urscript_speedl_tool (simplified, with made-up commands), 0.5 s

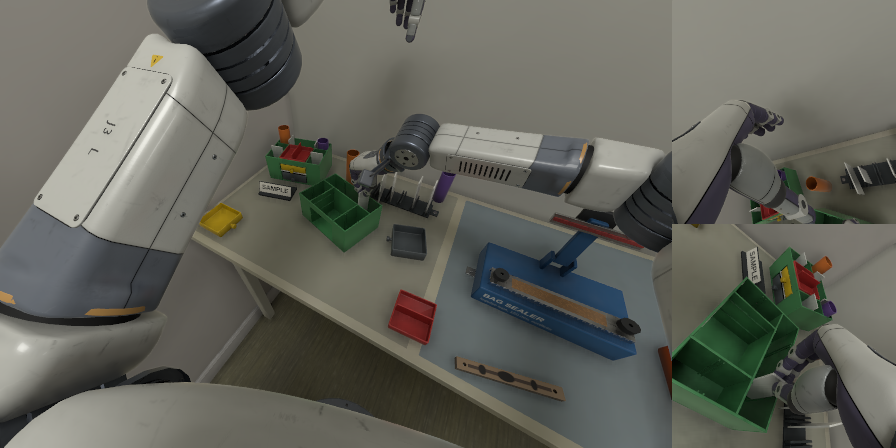R 73 412 475, 9 99 12, -67 -4 75, 0, tips 14 42 124, 21 53 125, 6 53 125, -10 43 56, -22 42 51. L 143 94 576, 0 100 0, -24 0 -97, 96, tips 15 12 123, 21 -106 124, 4 -106 125, -13 -107 122, -28 -104 102. Base. Head 14 49. Camera 535, 0 75 66, 100 0 0

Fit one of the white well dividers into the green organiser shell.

right: speedl(in_tool([0.007, -0.001, 0.034, 0.00, -0.01, 0.00]), a=5)
right: rq_move(255)
right: set_thumb([0.000, 0.000, 0.000])
right: set_index([0.000, 0.000, 0.000])
right: set_middle([0.000, 0.000, 0.000])
right: set_ring([0.000, 0.000, 0.000])
right: set_little([0.000, 0.000, 0.000])
left: speedl(in_tool([0.000, 0.000, 0.000, 0.00, 0.00, 0.00]), a=5)
left: rq_move(0)
left: set_thumb([0.000, 0.000, 0.000])
left: set_index([0.000, 0.000, 0.000])
left: set_middle([0.000, 0.000, 0.000])
left: set_ring([0.000, 0.000, 0.000])
left: set_little([0.000, 0.000, 0.000])
set_base([0.000, 0.000, 0.000])
set_head([0.00, 0.00])
